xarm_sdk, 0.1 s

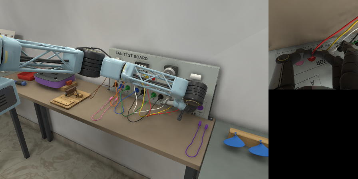R 754 -537 50, 70 22 -68, 4 94 33, 0, tips 0 -13 156, 30 95 176, 0 8 158, -30 94 176. Camera -171 -590 601, 84 29 -45, 34 -94 2
arm.set_servo_cartesian([754.1, -536.5, 50.5, 153.9, 40.6, 160.2])
arm.set_gripper_position(0)
arm.move_thumb(0.0, -13.4, 156.0)
arm.move_index(30.3, 95.5, 175.7)
arm.move_middle(0.0, 8.2, 158.1)
arm.move_ring(-30.3, 94.5, 176.1)

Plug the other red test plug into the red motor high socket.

arm.set_servo_cartesian([762.3, -534.5, 51.3, 154.0, 40.6, 161.0])
arm.move_thumb(0.0, -6.9, 153.0)
arm.move_index(30.3, 99.2, 173.8)
arm.move_middle(0.0, -3.3, 152.1)
arm.move_ring(-30.3, 99.5, 174.1)
